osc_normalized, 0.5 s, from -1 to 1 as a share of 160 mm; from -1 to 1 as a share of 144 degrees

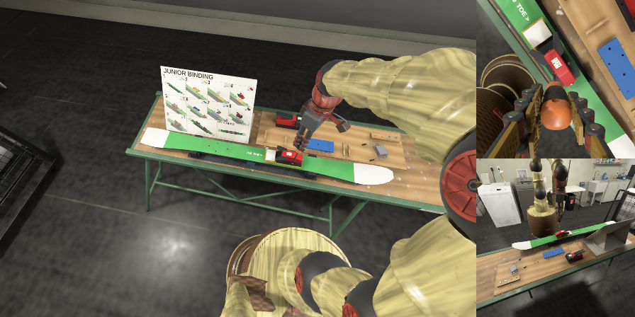R 458 25 249, 1 -1 -100, 81 -58 1, 31. Base. Camera 37 201 871, 46 6 -89, 14 -99 0

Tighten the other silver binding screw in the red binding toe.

[0.001, -0.008, 0.000, -0.003, -0.001, -0.434, 0.67, 0.000, 0.000, 0.000]
